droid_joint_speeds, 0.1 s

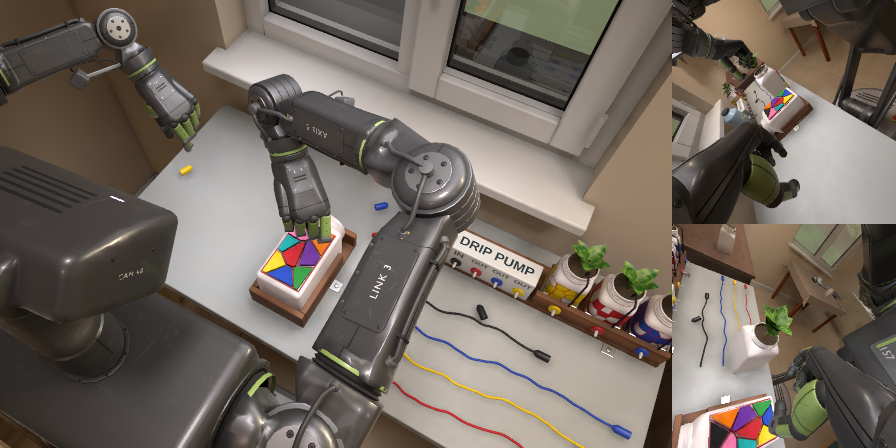R joints 105 5 -106 86 -55 109 29, 376 -39 263, -1 0 -100, -66 -75 0, 20, tips 17 23 107, 17 71 108, 6 43 75, -10 40 66, -22 39 59. L joints 92 63 -97 87 128 -79 -84, 444 302 224, 0 0 -100, 21 98 0, 22, tips 15 -21 124, 15 -73 126, 6 -44 74, -9 -40 66, -21 -39 59. Torso joints 444. Base. Camera -13 -288 1032, 45 24 -86, 46 -89 0

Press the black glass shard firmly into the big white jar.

done
